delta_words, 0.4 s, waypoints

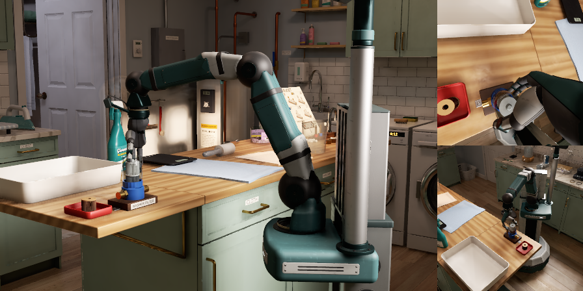R -253 304 1660, -4 80 -60, 3 60 80, 68, tips 15 5 124, 21 88 126, 3 89 125. Base. Camera 425, 0 15 99, 100 0 0

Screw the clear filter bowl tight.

R right 3 down 1 tipnear 1 cw 53 tipright 1 close 15t502536494i499478498m501486498
